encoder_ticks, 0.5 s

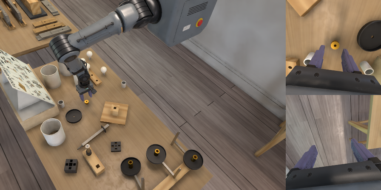R joints 21 -7 -19 77 3 -99 17, 529 -71 200, 0 0 -100, 0 100 0, 94. L joints 31 77 -94 100 -30 -20 102, 212 457 65, 0 0 -100, 1 100 0, 48. Torso joints 561. Base. Camera -572 801 1145, 42 -48 -77, -64 -76 12
2290,1966,1830,2920,2083,921,2246,94,2400,2919,983,3186,1712,1818,3204,48,561,0,0,2048

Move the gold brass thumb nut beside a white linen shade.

2290,1966,1830,2921,2083,920,2246,94,2394,2906,966,3163,1741,1821,3197,48,560,0,0,2048
